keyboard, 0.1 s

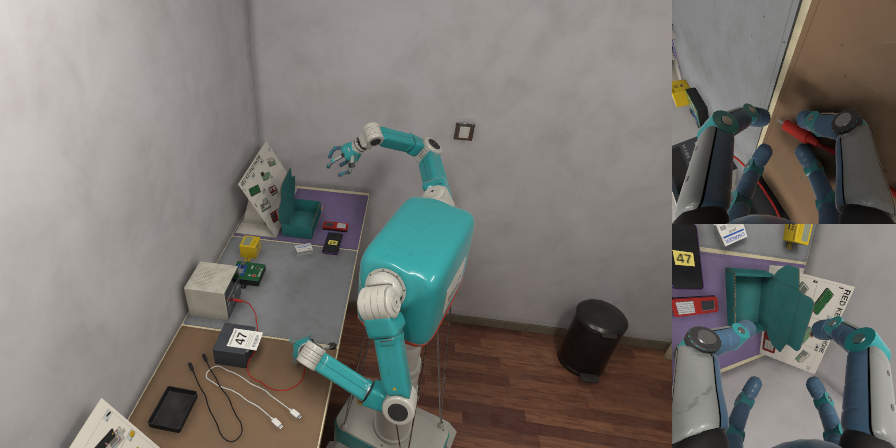R 16 929 1685, -64 74 22, -47 -60 65, 69, tips 0 -42 123, 41 0 123, 0 41 123, -41 0 123. L -91 1296 1070, -19 69 70, 81 51 -28, 36, tips 0 24 122, 26 0 123, 0 -25 123, -25 0 123. Base. Camera 1319, 1 59 81, 100 -2 0

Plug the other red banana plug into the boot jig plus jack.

L> z3 thumb 0 1 1
